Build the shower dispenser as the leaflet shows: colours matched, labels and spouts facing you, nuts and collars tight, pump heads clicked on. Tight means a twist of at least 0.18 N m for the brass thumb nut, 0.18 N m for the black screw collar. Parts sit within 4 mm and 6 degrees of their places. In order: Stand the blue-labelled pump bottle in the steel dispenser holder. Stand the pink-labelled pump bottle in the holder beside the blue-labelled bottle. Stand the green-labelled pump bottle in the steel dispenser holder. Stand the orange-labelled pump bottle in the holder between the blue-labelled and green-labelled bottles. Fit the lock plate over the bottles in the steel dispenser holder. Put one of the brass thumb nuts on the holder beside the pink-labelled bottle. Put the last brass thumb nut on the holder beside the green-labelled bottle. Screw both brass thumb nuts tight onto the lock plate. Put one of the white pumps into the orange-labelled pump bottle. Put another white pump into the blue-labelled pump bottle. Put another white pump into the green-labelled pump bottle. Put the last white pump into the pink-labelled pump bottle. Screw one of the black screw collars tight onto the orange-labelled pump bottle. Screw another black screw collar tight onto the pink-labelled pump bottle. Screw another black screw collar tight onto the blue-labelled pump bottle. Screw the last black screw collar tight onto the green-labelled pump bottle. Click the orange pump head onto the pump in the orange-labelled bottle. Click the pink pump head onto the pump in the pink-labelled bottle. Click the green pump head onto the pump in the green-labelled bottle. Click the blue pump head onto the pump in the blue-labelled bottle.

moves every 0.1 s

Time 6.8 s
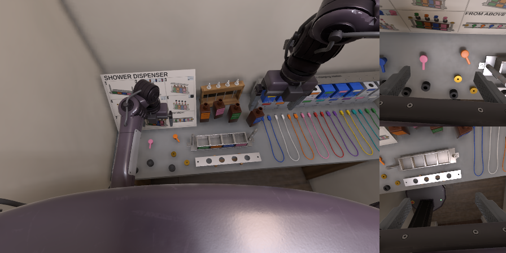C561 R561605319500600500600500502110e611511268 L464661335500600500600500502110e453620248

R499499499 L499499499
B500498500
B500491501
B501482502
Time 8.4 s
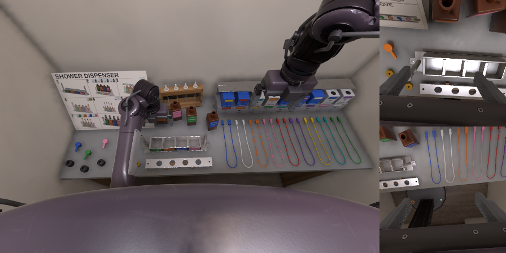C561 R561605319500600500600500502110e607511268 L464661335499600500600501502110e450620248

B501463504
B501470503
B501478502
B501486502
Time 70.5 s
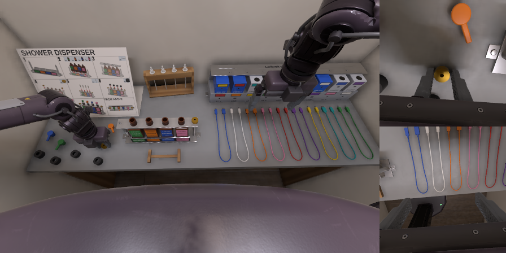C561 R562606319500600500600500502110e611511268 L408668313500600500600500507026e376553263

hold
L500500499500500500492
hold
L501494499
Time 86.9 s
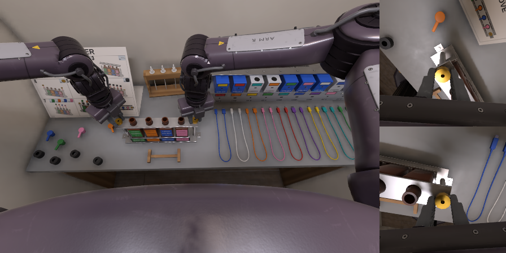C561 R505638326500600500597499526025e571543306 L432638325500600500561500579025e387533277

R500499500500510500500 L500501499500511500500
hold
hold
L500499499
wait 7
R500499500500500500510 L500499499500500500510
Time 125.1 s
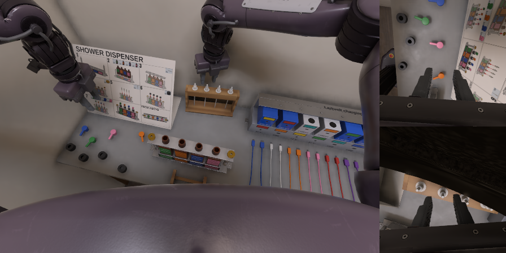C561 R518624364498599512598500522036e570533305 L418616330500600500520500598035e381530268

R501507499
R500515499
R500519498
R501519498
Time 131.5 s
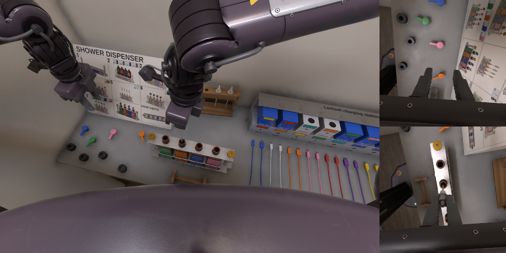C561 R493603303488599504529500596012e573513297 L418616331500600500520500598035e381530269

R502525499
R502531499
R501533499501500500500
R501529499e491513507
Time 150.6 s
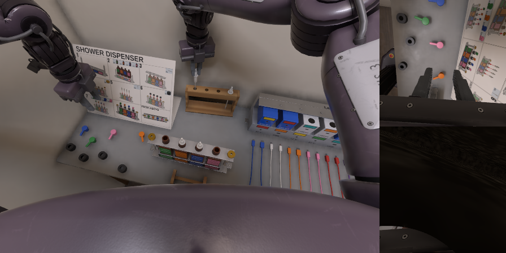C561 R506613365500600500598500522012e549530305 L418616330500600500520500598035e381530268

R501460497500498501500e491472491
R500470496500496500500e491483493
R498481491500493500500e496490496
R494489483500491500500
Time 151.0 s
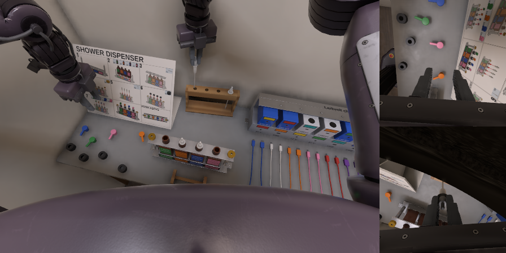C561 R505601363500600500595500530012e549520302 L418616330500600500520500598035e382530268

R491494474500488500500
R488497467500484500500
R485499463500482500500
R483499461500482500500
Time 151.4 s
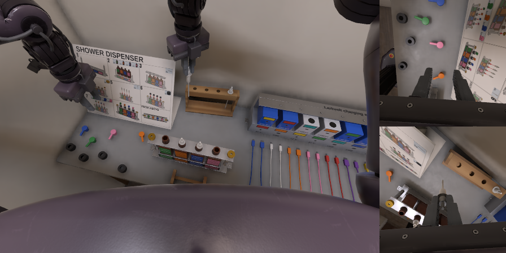C561 R498600349500600501585500552012e554515300 L418616330500600500520500598035e381530268

R483500461499482500500e501492496
R484500462499482500500e499493496
R484500462500482500500e498494496
R484499462500481501500e497494497
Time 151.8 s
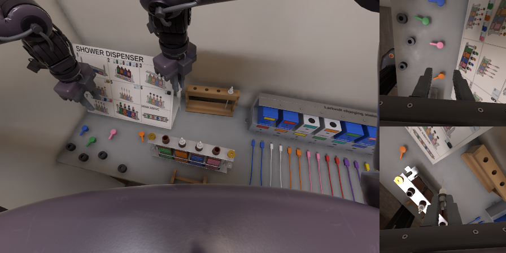C561 R490600332500600501567499574012e555511298 L418616330500600500520500598035e382530268

R484499462500481500500
R483500461500482500500
R483500462499482500500
R484500463499482500500
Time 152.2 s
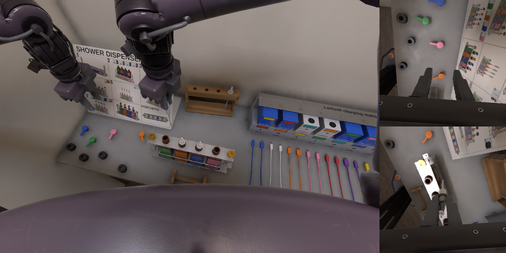C561 R482600315500600500543500590012e553509297 L418616330500600500520500598035e382530269

R487501468500485500500
R491501476500489501500e491497497
R495501485500494501500
R499500494500498500500
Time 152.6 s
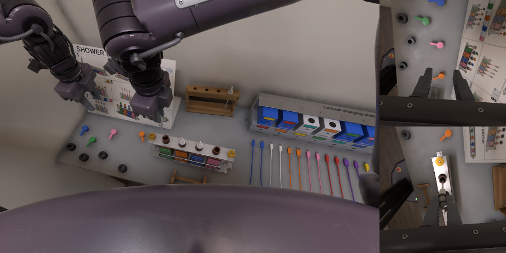C561 R478601307500600501530500596012e550508296 L418616331500600500520500598035e382530269

hold
hold
hold
hold
R502505498
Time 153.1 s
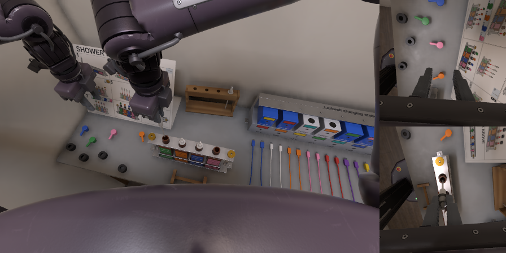C561 R478601307500600500530500596012e549508296 L418616330500600500520500598035e382530269

R502512497
R501521498
R501529499
R501533499
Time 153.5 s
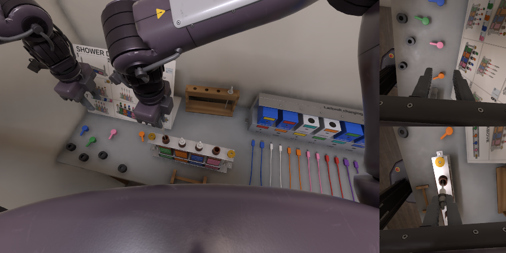C561 R478610307500600500530500595012e548513298 L418616331500600500520500598035e382530269

R501532499
R501525498e494513505
R502516498e495507502
R501507499
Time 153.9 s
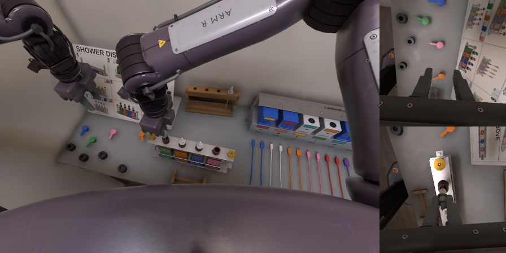C561 R478622306500600500530500596012e545519301 L418616330500600500520500598035e382530268

hold
R501499499
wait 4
R501499500
hold
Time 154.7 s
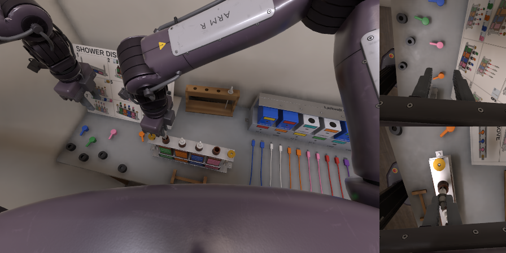C561 R478622307500600500530500595012e545519301 L418616330500600500520500598035e382530269

hold
hold
R502508498
R502517498
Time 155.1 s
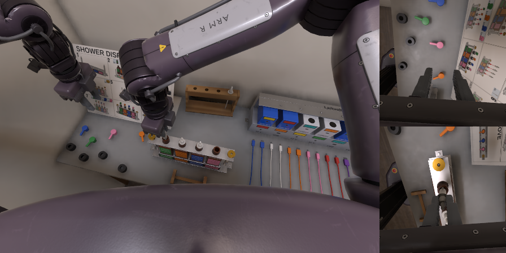C561 R479625307500600500530500595012e545520301 L418616331500600500520500598035e382530269

R501520499
R501520499
R501515499
R501509499
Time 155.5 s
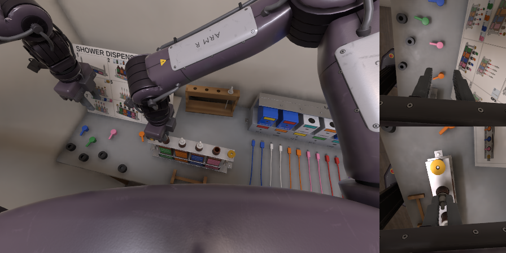C561 R478633307500600500530500595012e543525303 L418616330500600500520500598035e382530268

R501504499
hold
hold
R501500499500500500510
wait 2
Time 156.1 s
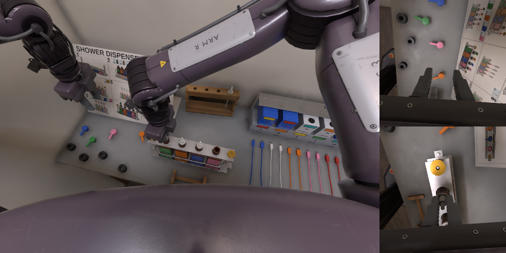C561 R478633307500600500530500595012e543526303 L418616331500600500520500598035e382530269

hold
R501499499
hold
R501495499
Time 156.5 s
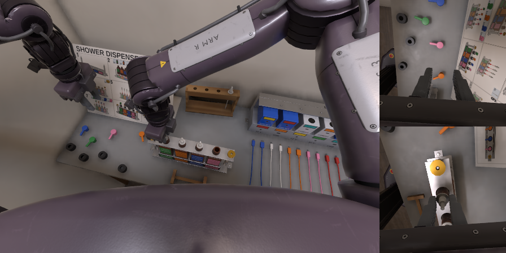C561 R478633307500600500530500596022e543526303 L418616330500600500520500598035e382530269

R501488499
R501481499
R502477498e504484495
R502477498
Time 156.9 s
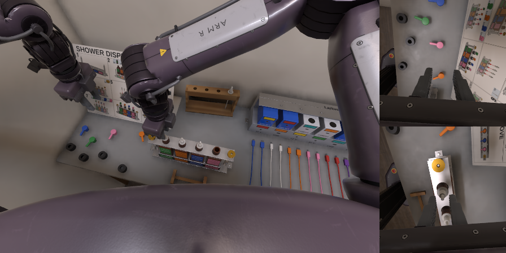C561 R478625307500600500530500596022e544521301 L418616330500600500520500598035e382530268

R501482499
R501489499
R501495499
hold
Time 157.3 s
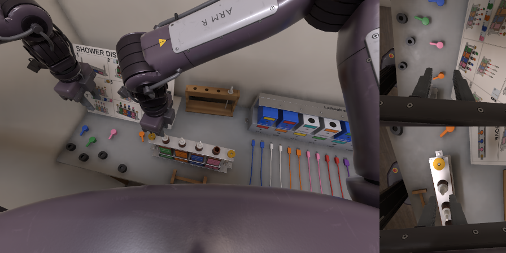C561 R478621307500600500530500596022e546518300 L418616331500600500520500598035e382530269

hold
hold
B499499500
B493494500
B483486500
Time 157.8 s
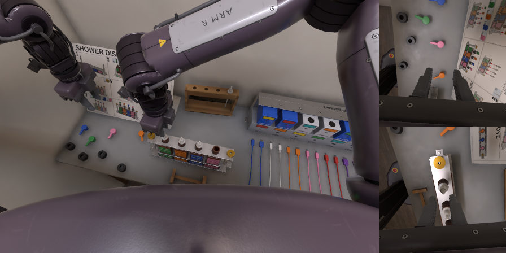C562 R479621306501600500530500596022e546518300 L419617330500600500520500598035e382530268

B476480500
B477481500
B486489500
hold
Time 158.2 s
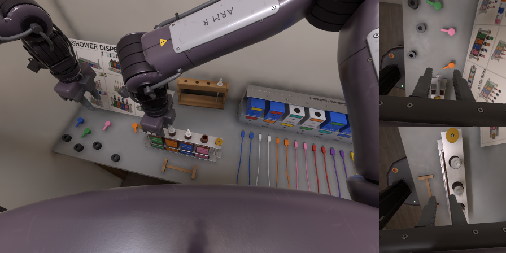C561 R477620308500600501530499596022e543518304 L417614332499600501520499598035e379531272

hold
hold
hold
hold
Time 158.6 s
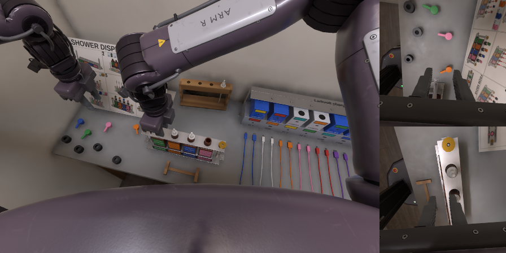C562 R479621306501600500530500596022e546518299 L419617330500600500520500598035e383530267

hold
hold
hold
hold
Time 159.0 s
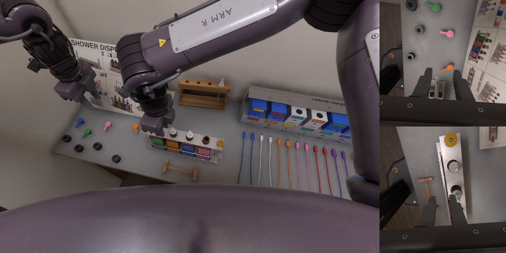C561 R478621307500600500530500596022e545518301 L418616331500600501520499598035e381530269

R507500509501504500512
R517500516502508501500
R526500524503512501500
R531500531504515501500
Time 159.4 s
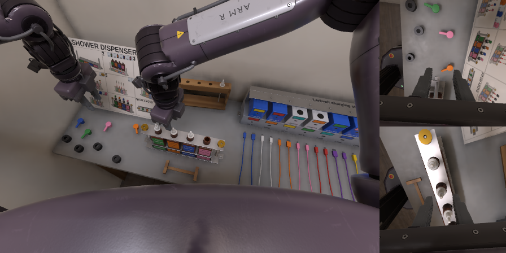C561 R487621316500600504543497590034e552519301 L419616330500600500520500598035e382530269

R533501535504517502500
R532501536504517502500e525503501
R532501536503517502500e523501499
R532501535504517503500
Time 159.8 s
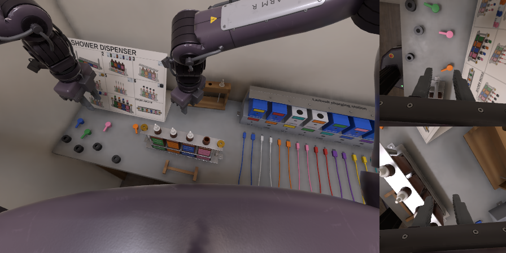C561 R501622332498600509566494575034e563519302 L418616330500600500520500598035e382530268

R533501535504517503500
R533501535503517503500 L502498498
R533500535504517503500
R533501535504517503500e514506499
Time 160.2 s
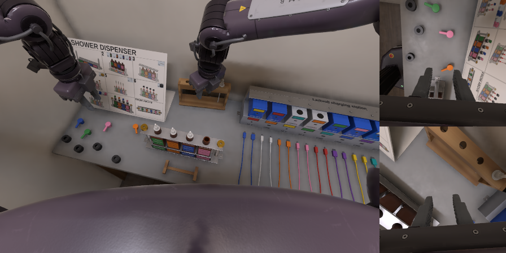C561 R515623348496599515583494555034e574523301 L418616330500600500520500598035e381530268

R532501536503517503500
R531500535503516504500
R532501534504516504500
R531501532504515504500
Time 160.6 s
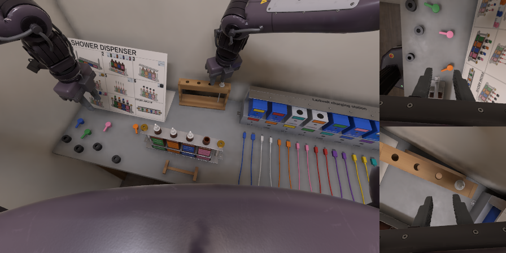C561 R529624365496598521595497532034e580526300 L418616330500600500520500598035e381530268

R524500524503512503500
R516499516502508502500
R507499508
R502499501500501501500e496499501
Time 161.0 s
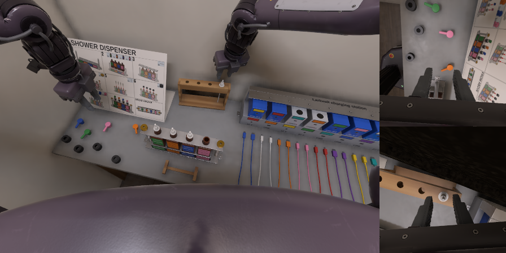C561 R534624371495597523597500522034e582529300 L418616330500600500520500598035e381530268

hold
hold
hold
hold
R501507498
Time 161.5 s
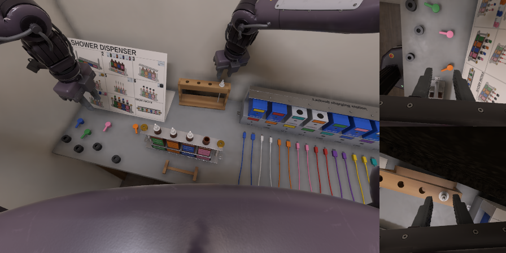C561 R534623371495597523598500522034e582528300 L418616330500600500520500598035e381530268

R502515497
R502520497
R502520498
R501516498
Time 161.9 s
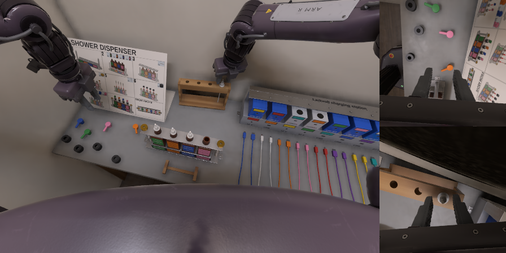C561 R535632370495597523598500522034e582532301 L418616330500600500520500598035e381530268

R501510499
hold
hold
hold
